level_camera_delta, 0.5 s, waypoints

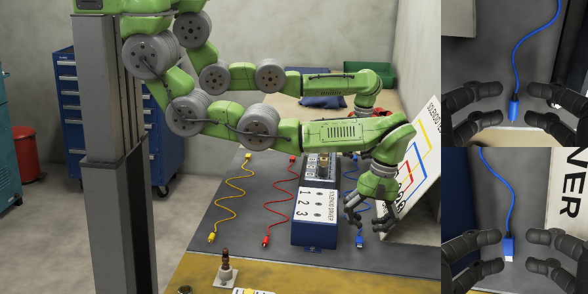R 347 644 1083, -15 99 3, 97 16 -20, 24, tips 18 -20 131, 18 20 130, -18 20 130, -18 -20 130. L 444 660 1559, -5 100 1, -99 -5 15, 24, tips 18 20 131, 18 -20 130, -18 -20 130, -18 19 130. Base. Camera 682, 0 37 93, 100 1 0

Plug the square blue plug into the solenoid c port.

R498500484498502493517t500490500i500511501m500511501r500489501 L502508502499498495499t500499500i500500500m500500500r500500500 B500500500
